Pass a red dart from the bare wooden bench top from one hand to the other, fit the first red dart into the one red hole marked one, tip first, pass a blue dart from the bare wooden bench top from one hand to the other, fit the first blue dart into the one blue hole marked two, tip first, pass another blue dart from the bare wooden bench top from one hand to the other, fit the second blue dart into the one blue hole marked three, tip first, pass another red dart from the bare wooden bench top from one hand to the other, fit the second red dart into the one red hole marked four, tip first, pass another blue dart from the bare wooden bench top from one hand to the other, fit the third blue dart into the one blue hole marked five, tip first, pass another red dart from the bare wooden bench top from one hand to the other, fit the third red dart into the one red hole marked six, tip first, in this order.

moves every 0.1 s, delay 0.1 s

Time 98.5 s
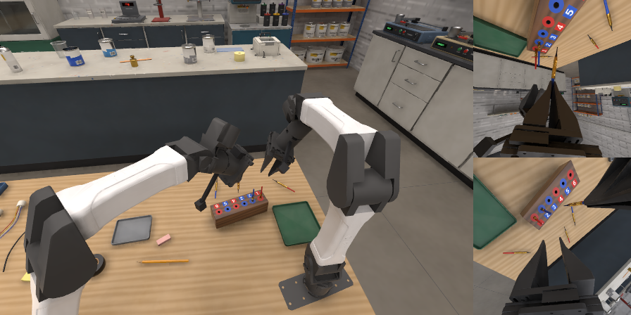C541 R524629372456589512412455516026 L508623363552563558432491572004

L507514495
R502501499 L504515497494497501500
L501513498
L500510499
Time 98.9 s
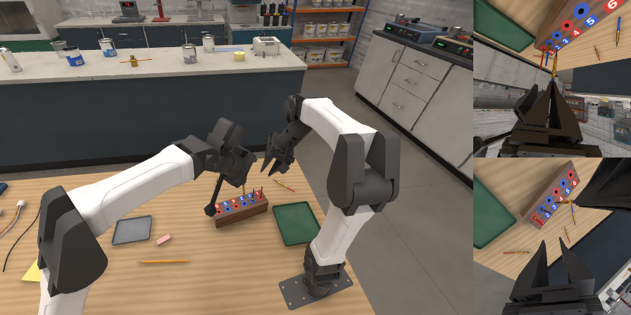C541 R524629372457589512412455516026 L511626361551565556427499568004

hold
hold
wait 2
L500505500499500501500
L502507500
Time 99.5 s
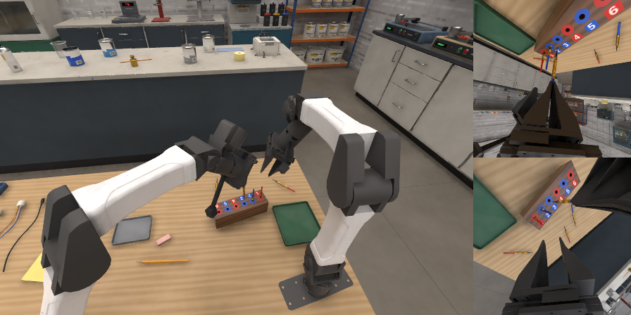C541 R524629372457589512412455516026 L511627361551566555427500568004

L502510500
L503513500498500502500
L502516500498500502500
L503520502497500503500
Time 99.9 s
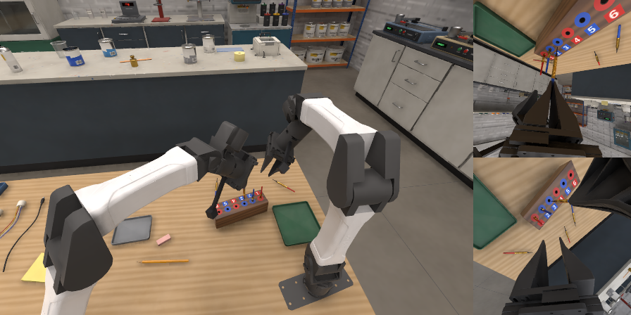C541 R524629372457589512412455516026 L512629361550567554427500568004

L504521503
L505523505
L505525505498500502500
L504526505
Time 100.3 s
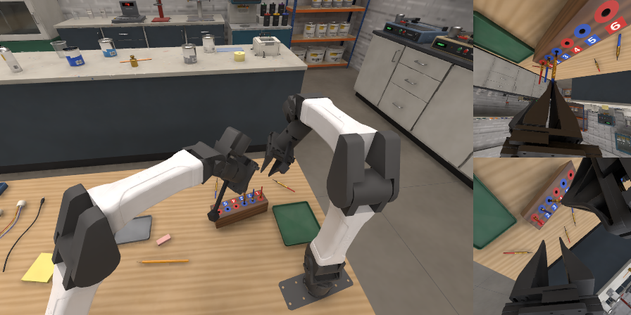C541 R524629372457589512412455516026 L512635361549570552427500568004

L503525503498500502500
L501522501498500502500
L501515501
L500509501499500501500
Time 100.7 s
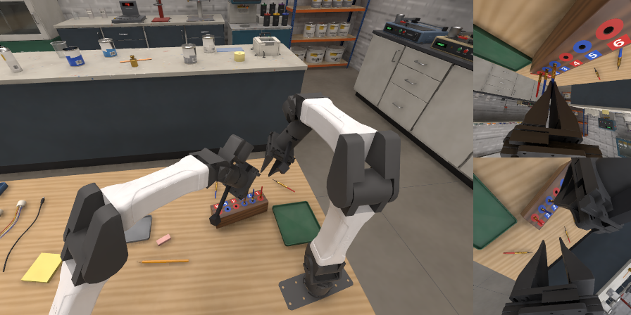C541 R524629372457589512412455516026 L513643362547573550427500568004

hold
hold
R508503511503498494500 L500503500500500500510
R514505525507497487500 L500500499
R518509550512497479500 L497496497500500500500
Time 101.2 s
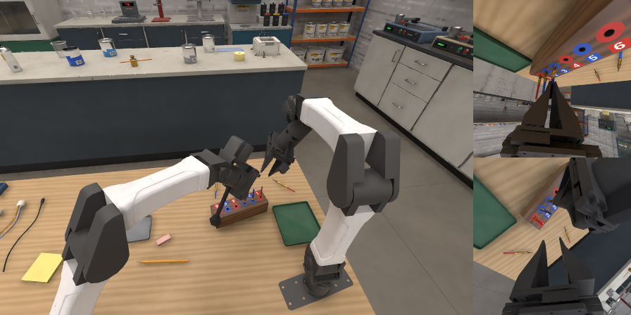C541 R524629372457589512412455516026 L513643362547573550427500568014

R518514570517498473500 L495490495499500501500
R505521581521500471500 L489482491498500502500
R488525583523503471500 L483474485496499502503
R468529573524504475500 L475465476492499500500
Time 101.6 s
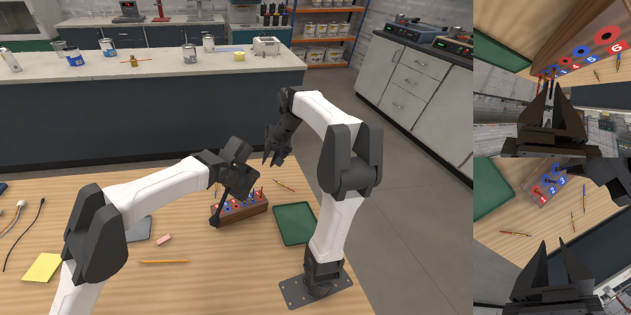C541 R526633390476594523404474507026 L512641361546574549427500568017

R452530561524505479500 L468460467487497497505
R440531543523505485500 L458459460479494491500
R433531529522504489500 L451464457472491486505
R438531517518502493500 L452483468466487482500
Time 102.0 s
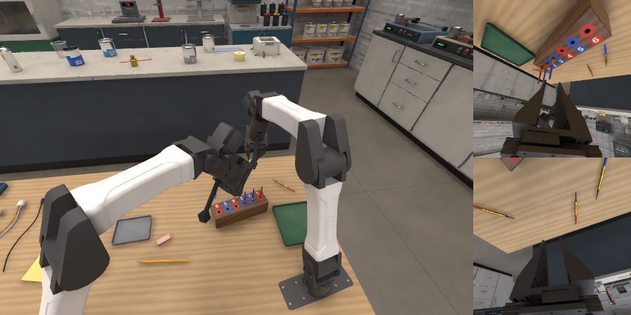C541 R513642402493592538400492502026 L504629356548574547425506566022

R449531509514501496500 L461502484465485480500
R470527507509501498500 L475517501471486483500
R487521506505502498500 L486522512480489488500
R497512507503502499500 L497518512
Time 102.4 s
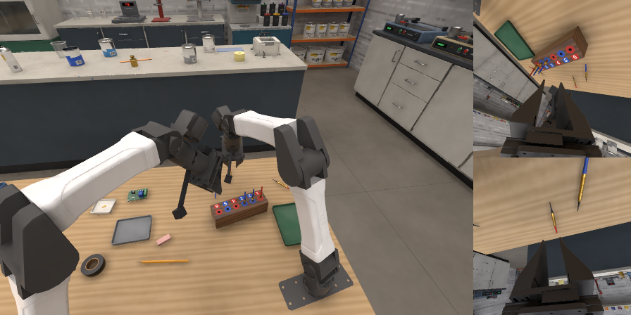C541 R496652403498588548400498499026 L489626353553577534420534549027

L502510508494497495503
hold
R500502503
hold
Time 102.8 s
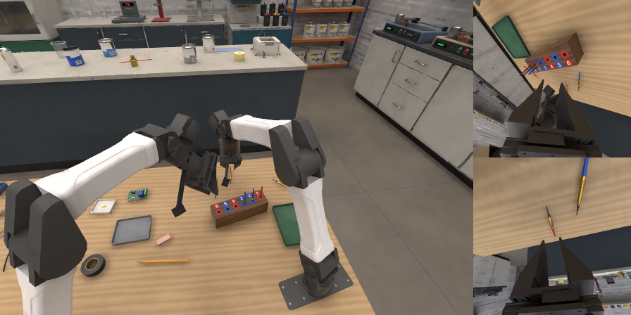C541 R495655404499587549400499500026 L487631355555578529419542541030

L504499501
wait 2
R497507507502500501500
R495513511502499502500
R494523514
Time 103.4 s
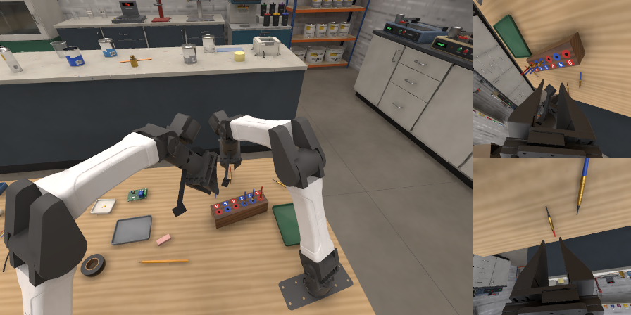C541 R495655405499587550400499500026 L488631355556578529419543541030

R495528515501498502500
R496529514
R497526511
R498521507500499501500
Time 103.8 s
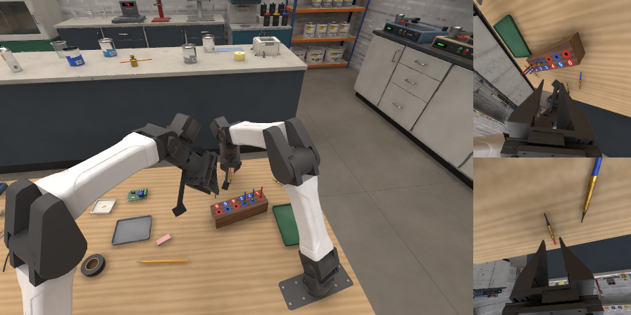C541 R495664408499587549400498500026 L488631355556578529419543541030

R499516503499499500500
R499511502
hold
R499506501499499500474
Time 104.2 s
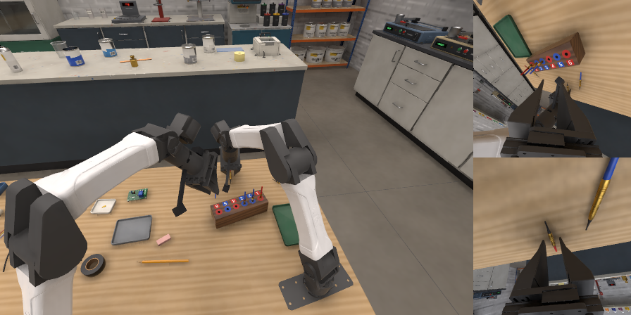C541 R495667408499587549400499500026 L488631355556578529419543541030

hold
hold
hold
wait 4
R501496495498500499500 L502499498490496494500
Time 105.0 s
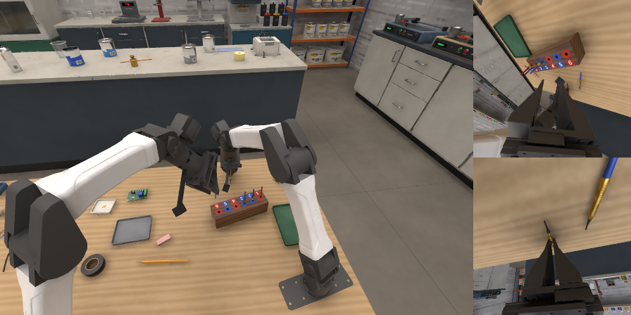C541 R495667409498587549400498499006 L488631355556578529419543541030

R502485491497499498500 L501498497479492490500
R500471488496497499500 L497495503467485483500
R497458487497493501500 L490492511457480477500
R486450485501482506500 L483488519451476473500
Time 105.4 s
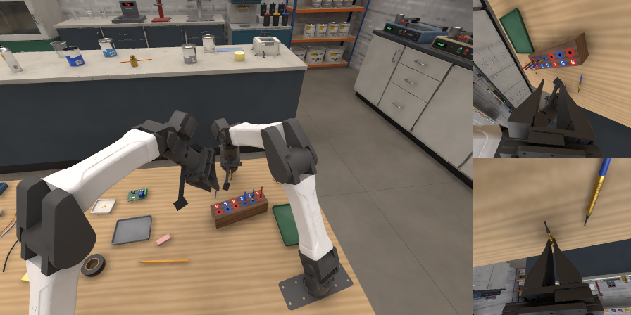C541 R494661408498587549400498498006 L486630360562575522422557524030

R477449479504470510500 L479485526449474471500
R474454467507459513500 L478489529455476473500
R474461456510451515500 L479494528464480477500
R477466449513447516500 L489500520475487484500
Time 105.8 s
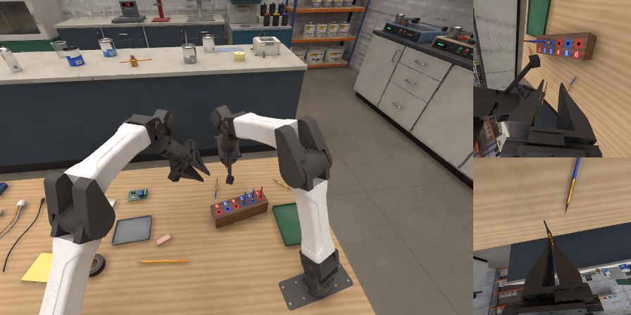C541 R490648401480585549403491476006 L479628371574566514436575485030

R479468446517446516500 L499502512486493489500
R482470447519448516500 L505502504
R484473450520453515500
R489481458517463513500 L504496502500500497500
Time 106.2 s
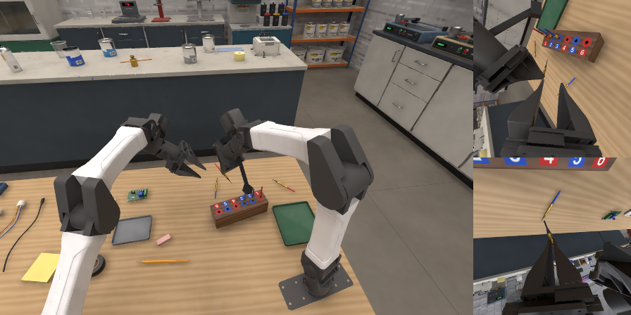C541 R488640382446574540429485431006 L477630375579561510445577467030

R494488467512474509500
R496493480
hold
hold
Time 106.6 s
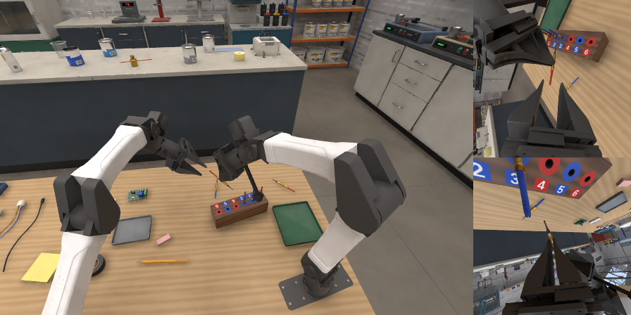C541 R487638373434567533446487417006 L477629376579560512446578469030

hold
hold
hold
L510506506501499499500
L517512511503498499500
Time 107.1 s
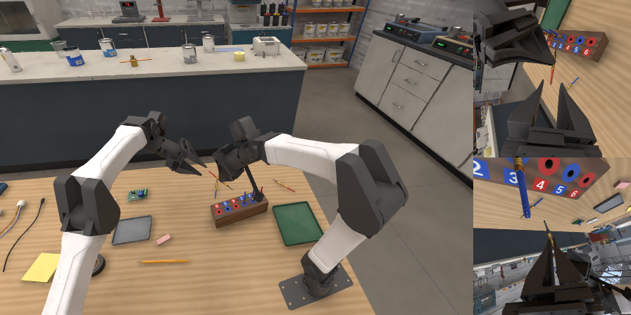C541 R487638373433566533447488416006 L477629376579560512446578469030

L524519510502499500500
L525520507501499500500
L519517506500500501500
L512513503
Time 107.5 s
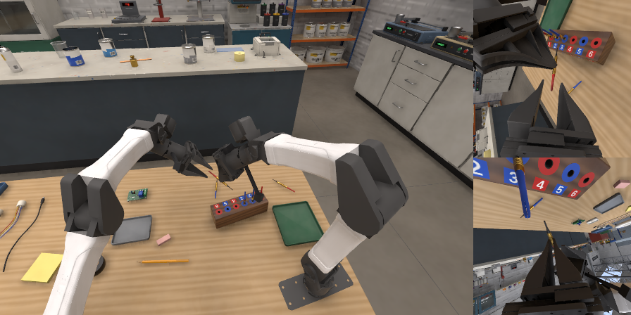C541 R487638373433566533447488416006 L484634376580559511446578469030

L506509503
L503505502500499501470
hold
L500502503
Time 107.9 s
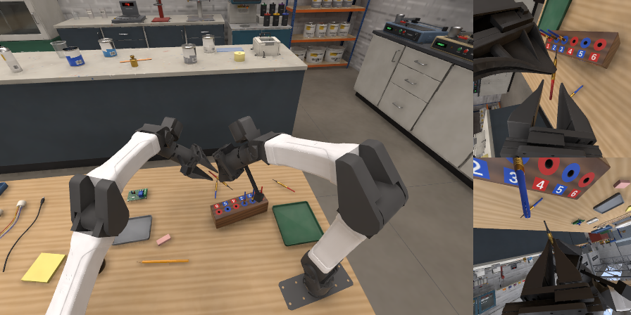C541 R487638373433566533447488416006 L486636376580560510446578469030

hold
hold
hold
R498497501502499502515
hold
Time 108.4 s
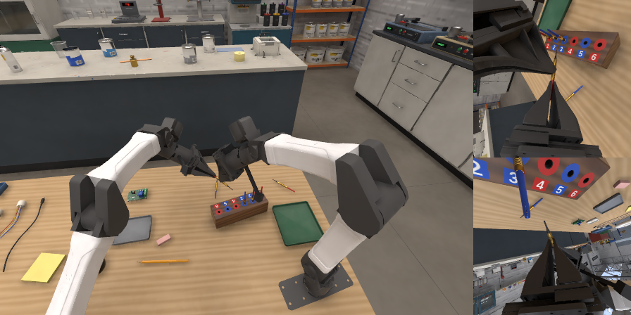C541 R487638373433566533447488416006 L486636376580559510446578469004

hold
hold
R502497498500498500500 L499501501502500502500
R512497492497498497500 L496501498504502504500
R529498490494500491500 L492499498512506509500
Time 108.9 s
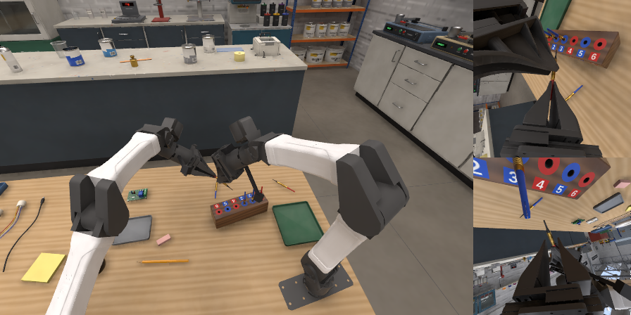C541 R487638374433566534447488416021 L486636377580560510446578469004

R552500491491503483500 L488496498523512516500
R571504496487507477504 L488490500534516523500
R583507501484511473500 L490486502542520529500
R580508505484512475500 L496482504548521532500
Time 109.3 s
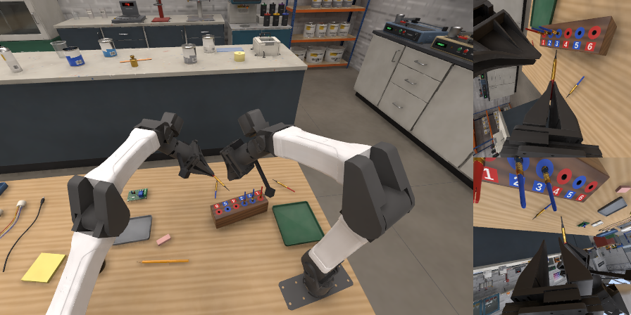C541 R499635375441574534441490420025 L485634376574566516435575490004

R565506507486511480500 L503478508552521534500
R546503504490507487500 L512475507554520534500
L522469506557518533500
R514502497496501495500 L530469497556517530500
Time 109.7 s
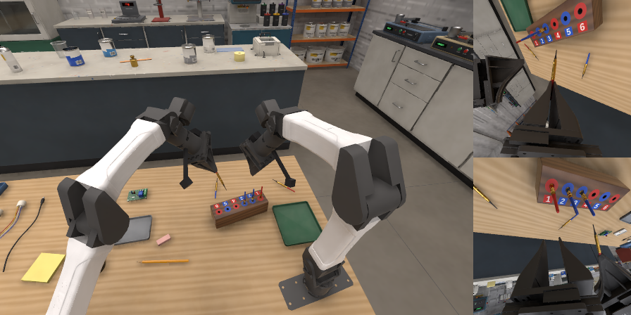C541 R517636380459585531430493429025 L489627374559574532420549534004

L535471484552515526500
L534481475541513520500
L527495472527511514500
L518507480515507509500
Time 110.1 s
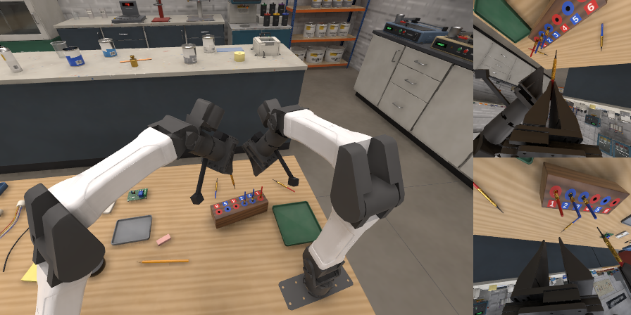C541 R519636379461587530430492429025 L500623362549570551422509562004

L511515491507503506500
L506516499503501504500
L503511503502500503500
L502508505
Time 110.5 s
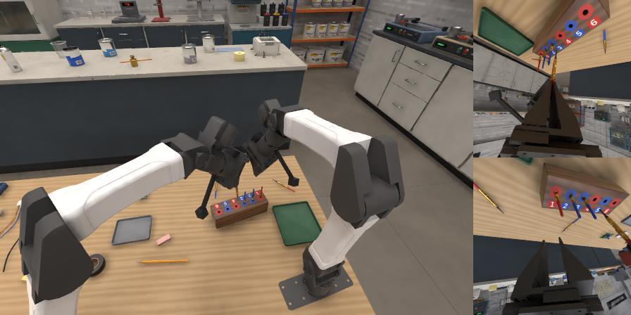C541 R519636379461587529430492429025 L504627358547570554425500566004

hold
hold
L500503503
hold
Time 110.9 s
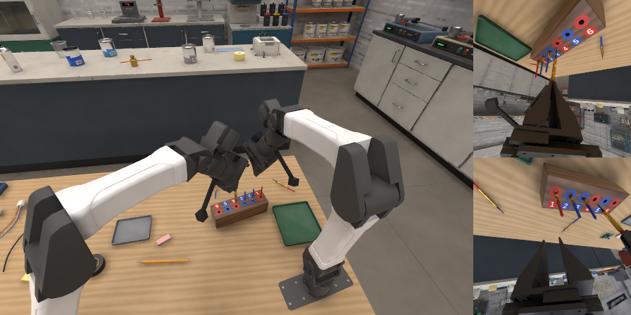C541 R519636379461587529430492429025 L504628358547570554425499566004

hold
hold
L501503502500500501500
L500507501499500501500
L501512501498500502500
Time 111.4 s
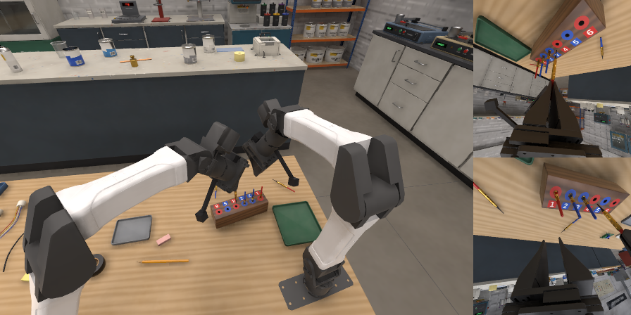C541 R519636379461587529430492429025 L504629358546571554425499566004

L501516501497500502500
L503522503497500503500
L504525505
L504528505497500503500
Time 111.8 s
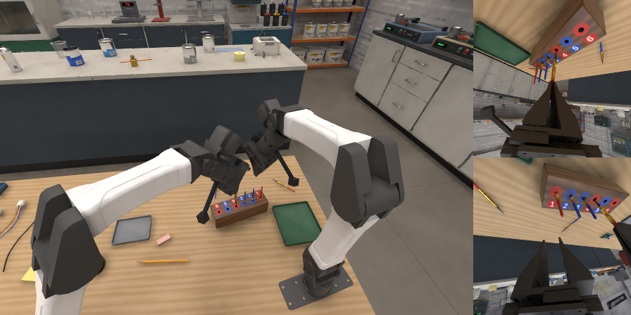C541 R519636379461587529430492429025 L505633359545573552425499566004

L504529505497500503500
L503529504497500503500
L501524501497500503500
L500516501
